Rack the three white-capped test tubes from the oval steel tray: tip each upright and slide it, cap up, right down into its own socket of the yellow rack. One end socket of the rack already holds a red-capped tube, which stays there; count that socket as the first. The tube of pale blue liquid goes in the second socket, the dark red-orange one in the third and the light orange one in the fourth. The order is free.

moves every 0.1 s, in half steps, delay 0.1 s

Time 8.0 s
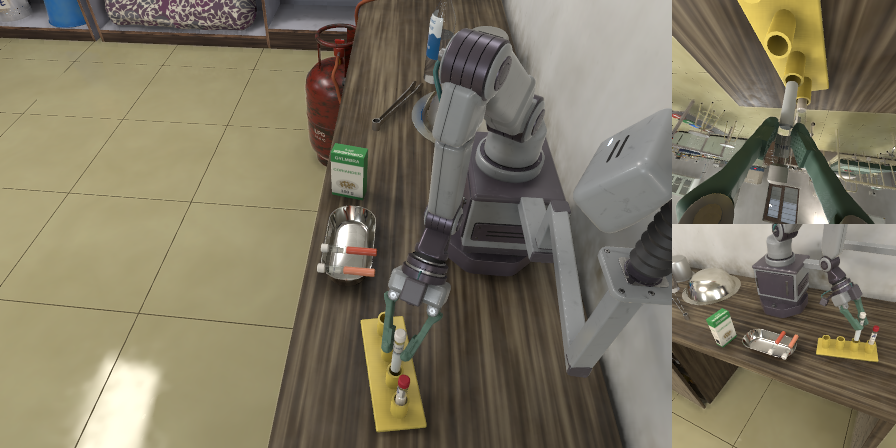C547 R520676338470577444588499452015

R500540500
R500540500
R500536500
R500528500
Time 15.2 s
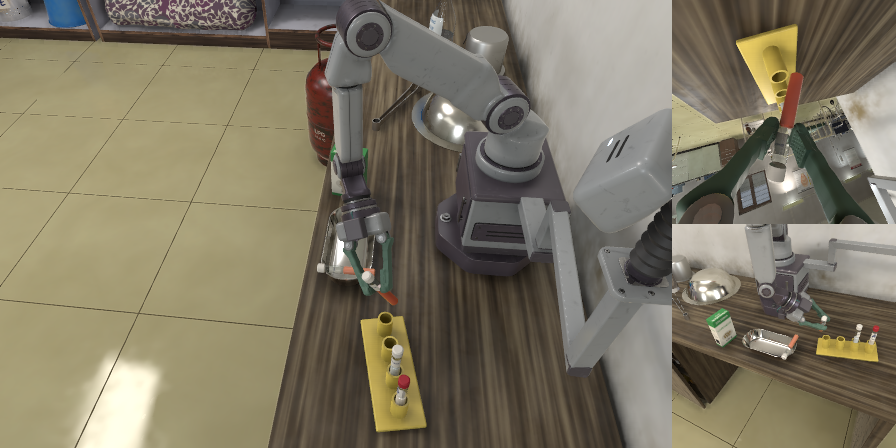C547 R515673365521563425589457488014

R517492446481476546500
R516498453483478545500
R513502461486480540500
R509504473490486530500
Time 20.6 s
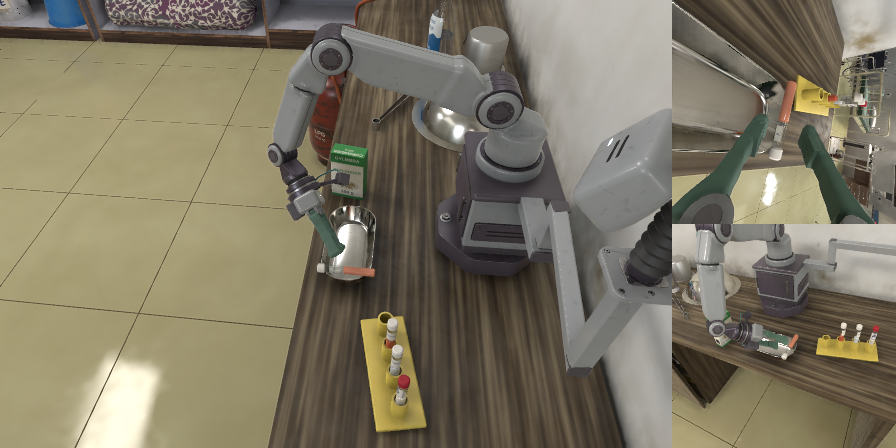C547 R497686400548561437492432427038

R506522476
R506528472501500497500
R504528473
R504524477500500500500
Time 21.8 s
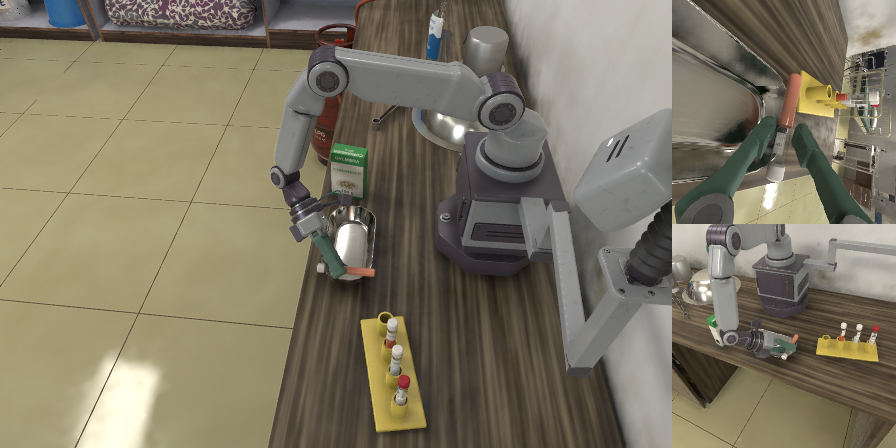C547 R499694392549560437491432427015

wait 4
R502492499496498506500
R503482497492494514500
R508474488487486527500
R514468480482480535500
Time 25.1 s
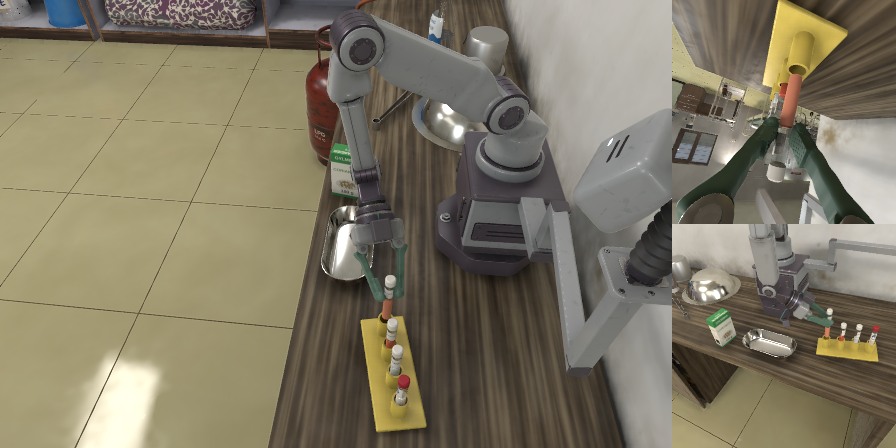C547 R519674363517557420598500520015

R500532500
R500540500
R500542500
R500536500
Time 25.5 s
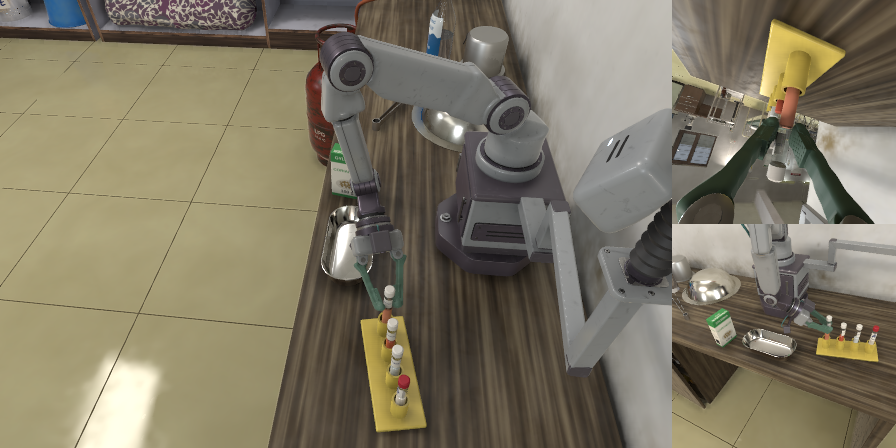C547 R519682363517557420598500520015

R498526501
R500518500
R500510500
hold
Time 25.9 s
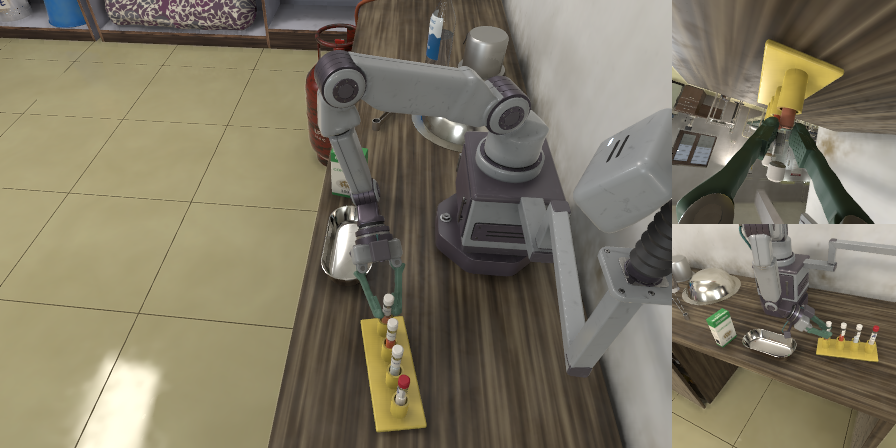C547 R519686363516557419598500520015

hold
R501504502502500499523
hold
hold
hold
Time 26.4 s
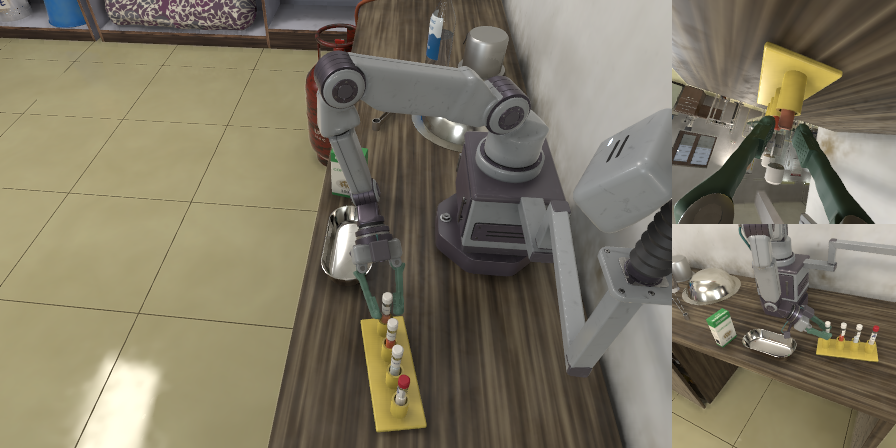C547 R519687363517557420598500520032

R498498501
R498492507
R496482517
R495464530
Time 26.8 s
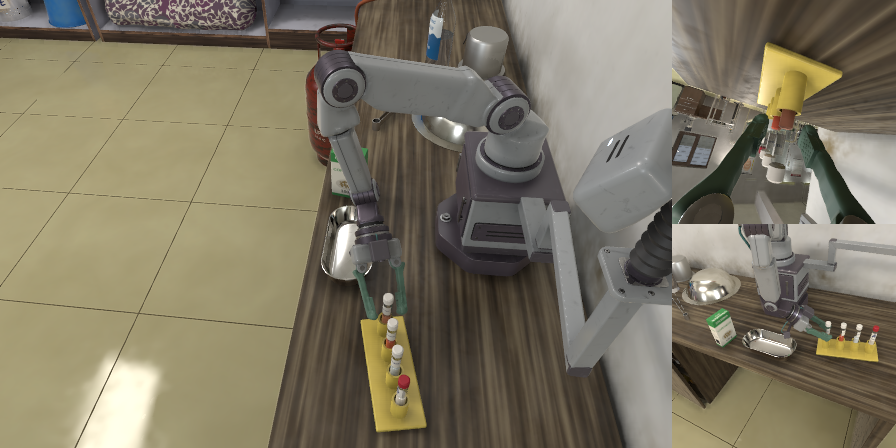C547 R519686364517557420598500520038

R493450542
R491446549
R491448549
R493460537
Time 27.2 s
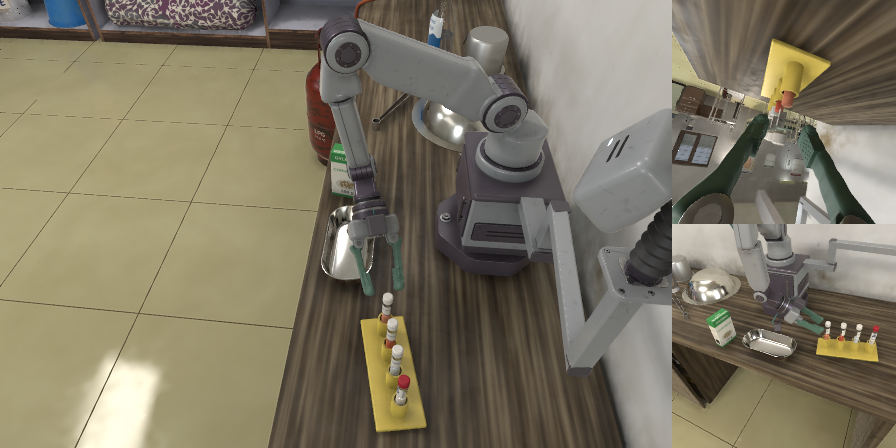C547 R517677372516557420598500520038

R494476524
R498490511
hold
R500500500
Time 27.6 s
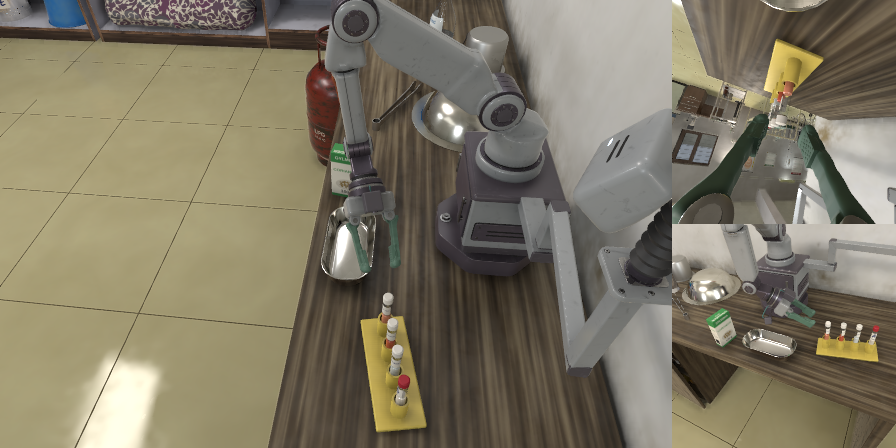C547 R516671378517557420598499520038

hold
hold
hold
hold
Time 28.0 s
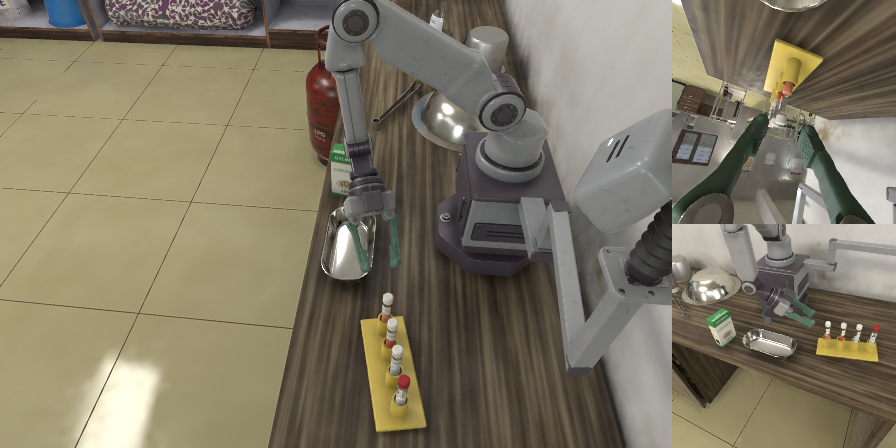C547 R516671378517557420598499520038

hold
hold
hold
hold
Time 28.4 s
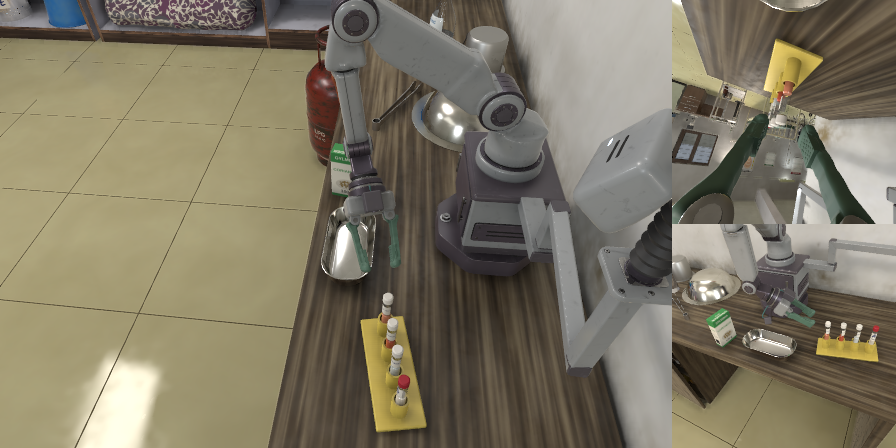C547 R516671378517557420598499520038

done
